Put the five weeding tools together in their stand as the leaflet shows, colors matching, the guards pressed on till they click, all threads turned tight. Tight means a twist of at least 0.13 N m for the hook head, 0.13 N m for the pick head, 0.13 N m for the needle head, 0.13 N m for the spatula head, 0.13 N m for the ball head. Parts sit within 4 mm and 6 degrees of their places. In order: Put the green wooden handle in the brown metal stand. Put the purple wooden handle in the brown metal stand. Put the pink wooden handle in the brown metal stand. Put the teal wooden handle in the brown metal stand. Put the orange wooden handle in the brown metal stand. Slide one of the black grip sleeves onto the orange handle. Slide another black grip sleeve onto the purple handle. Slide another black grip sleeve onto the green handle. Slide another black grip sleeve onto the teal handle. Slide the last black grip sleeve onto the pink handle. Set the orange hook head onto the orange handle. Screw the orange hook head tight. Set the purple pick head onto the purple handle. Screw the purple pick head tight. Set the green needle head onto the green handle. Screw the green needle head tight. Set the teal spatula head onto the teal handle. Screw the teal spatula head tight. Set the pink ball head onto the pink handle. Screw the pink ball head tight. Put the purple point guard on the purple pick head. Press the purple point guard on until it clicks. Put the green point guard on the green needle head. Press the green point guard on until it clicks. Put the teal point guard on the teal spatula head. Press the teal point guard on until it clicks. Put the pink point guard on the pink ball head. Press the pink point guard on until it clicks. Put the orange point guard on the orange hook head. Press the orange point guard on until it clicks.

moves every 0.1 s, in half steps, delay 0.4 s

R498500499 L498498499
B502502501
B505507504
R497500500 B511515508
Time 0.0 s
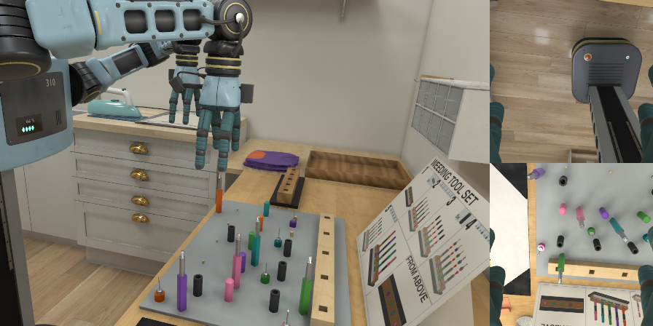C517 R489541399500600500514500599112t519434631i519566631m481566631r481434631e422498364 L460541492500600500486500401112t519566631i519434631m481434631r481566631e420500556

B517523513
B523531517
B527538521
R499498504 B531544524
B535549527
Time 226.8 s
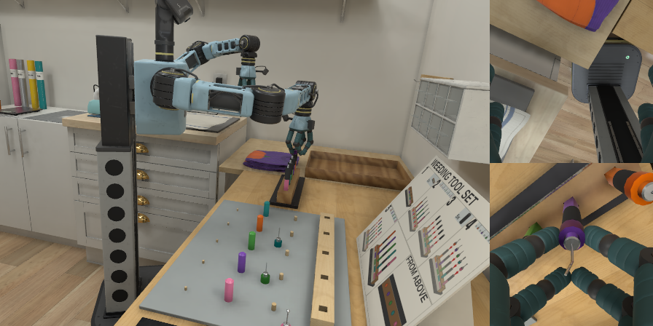C517 R553579558500600500581500559014t518486630i519515630m481507627r481493627e515530491 L503541628500600500520500402112t519566631i519434631m481434631r481566631e444500675

R479498509500654500500
R481498513500654500500
R484498518500654500500
R489500519500648500500
R492500514500608500500e501506516
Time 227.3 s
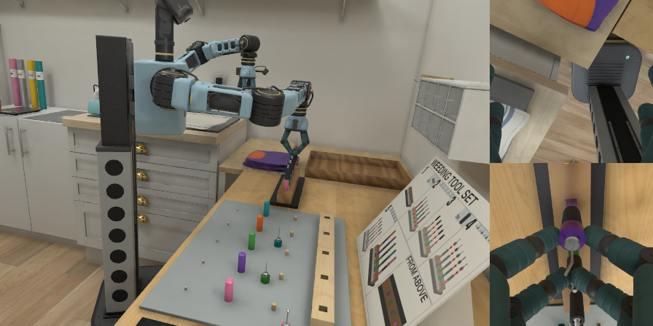C517 R549579557500600500592500461014t518486630i519515631m481506628r481493628e515532489 L503541628500600500520500402112t519566631i519434631m481434631r481566631e444500675

R495498506501564498500t500506498i500491497m500498499r500502499e501500508
R496498502501530498500t500502500i500497499m500499500r500501500e500496500
R498498499501508498500t500499500i500501500m500501500r500499500
R500500493500462500500t500497500i500503500m500503500r500497500
R503500485500412500500t500496500i500504500m500504500r500496500
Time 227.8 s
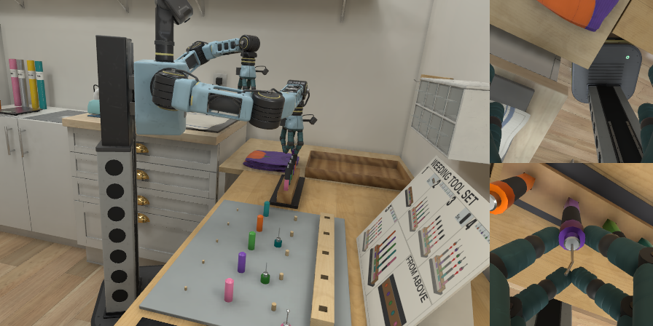C517 R546579560500600500518500402014t518486630i519515631m481506628r481493628e515534491 L503541628500600500520500402112t519566631i519434631m481434631r481566631e444500675

R507500480500370500500
R511498478500350500500m500507501r500494501
R514498481500344500500m500508502r500492502e500490493
R517498483500342500500t501499500m500508502r500492502e501488496
R521498488500342500500m500505502r500494502e502486501
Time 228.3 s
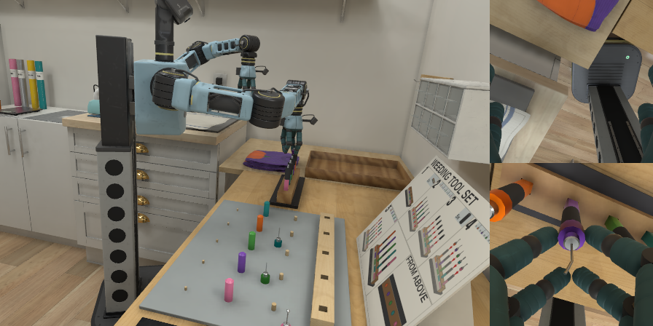C517 R546580560500600500522500402020t518482631i519518631m481509628r481491628e515533491 L503541628500600500520500402112t519566631i519434631m481434631r481566631e444500675

R520500492500342500500m500503501e503490507
R523498499500342500500m500502501r500498501e502494514
R522498504500342500500e503494520
R520500510500342500500e502496521
R516500512500350500500t500504500i500495500m500496500r500504500e502492521
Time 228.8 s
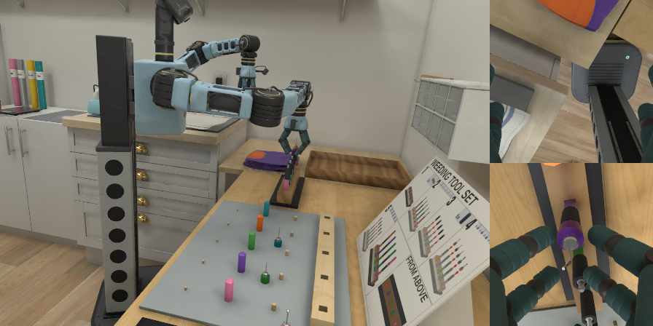C517 R549579557500600500595500469024t519480631i519520631m481518630r481482630e515531489 L503541628500600500520500402112t519566631i519434631m481434631r481566631e444500675

R510500510500392500500
R504498505500442500500t500504500m500495500r500504500
Rt500501500m500498500r500501500
R498498496500504500500t500504499i500494498m500494498r500506498
R493498493500546500500t500507497i500489495m500490496r500510496
